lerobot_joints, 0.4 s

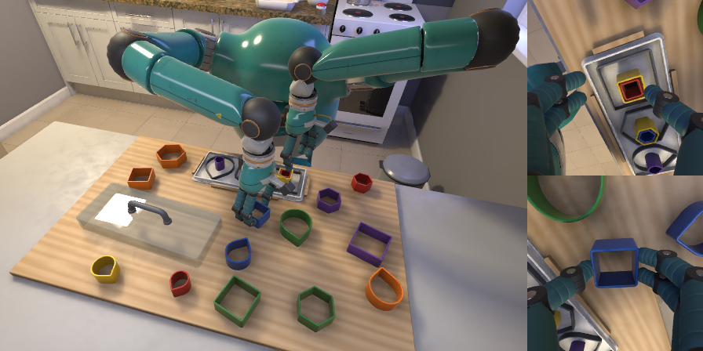R joints 131 35 -89 86 109 -81 100, 491 42 921, 0 0 -100, 92 -40 0, 40, tips 0 -28 144, 12 28 146, -12 28 146. L joints 146 65 -95 136 -65 75 71, 326 104 954, 1 4 -100, 92 -38 -1, 59, tips 0 38 145, 12 -37 147, -12 -37 146. Torso joints 387. Base. Camera 906 135 1424, -72 -14 -68, -23 97 4
{"right_j1.pos": 131.5, "right_j2.pos": 35.2, "right_j3.pos": -89.4, "right_j4.pos": 86.1, "right_j5.pos": 109.2, "right_j6.pos": -81.4, "right_j7.pos": 100.1, "right_grip.pos": 31, "right_thumb_x.pos": 0.0, "right_thumb_y.pos": -28.3, "right_thumb_z.pos": 144.5, "right_index_x.pos": 11.5, "right_index_y.pos": 28.3, "right_index_z.pos": 145.9, "right_middle_x.pos": -11.5, "right_middle_y.pos": 28.3, "right_middle_z.pos": 146.3, "left_j1.pos": 145.6, "left_j2.pos": 64.9, "left_j3.pos": -95.3, "left_j4.pos": 135.5, "left_j5.pos": -64.6, "left_j6.pos": 74.9, "left_j7.pos": 71.5, "left_grip.pos": 46, "left_thumb_x.pos": 0.0, "left_thumb_y.pos": 38.5, "left_thumb_z.pos": 145.4, "left_index_x.pos": 11.5, "left_index_y.pos": -37.0, "left_index_z.pos": 146.7, "left_middle_x.pos": -11.5, "left_middle_y.pos": -37.3, "left_middle_z.pos": 146.3, "t1.pos": 386.9, "forward.pos": 0.0, "left.pos": 0.0, "turn_left.pos": 0.0}

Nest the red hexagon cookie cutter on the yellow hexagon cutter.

{"right_j1.pos": 136.3, "right_j2.pos": 35.5, "right_j3.pos": -85.7, "right_j4.pos": 98.7, "right_j5.pos": 111.9, "right_j6.pos": -81.7, "right_j7.pos": 101.4, "right_grip.pos": 20, "right_thumb_x.pos": 0.0, "right_thumb_y.pos": -22.2, "right_thumb_z.pos": 143.9, "right_index_x.pos": 11.5, "right_index_y.pos": 23.0, "right_index_z.pos": 145.1, "right_middle_x.pos": -11.5, "right_middle_y.pos": 22.0, "right_middle_z.pos": 145.4, "left_j1.pos": 141.4, "left_j2.pos": 99.6, "left_j3.pos": -98.3, "left_j4.pos": 142.5, "left_j5.pos": -61.7, "left_j6.pos": 76.5, "left_j7.pos": 52.0, "left_grip.pos": 47, "left_thumb_x.pos": 0.0, "left_thumb_y.pos": 38.8, "left_thumb_z.pos": 145.4, "left_index_x.pos": 11.5, "left_index_y.pos": -37.5, "left_index_z.pos": 146.7, "left_middle_x.pos": -11.5, "left_middle_y.pos": -37.8, "left_middle_z.pos": 146.4, "t1.pos": 387.0, "forward.pos": 0.0, "left.pos": 0.0, "turn_left.pos": 0.0}
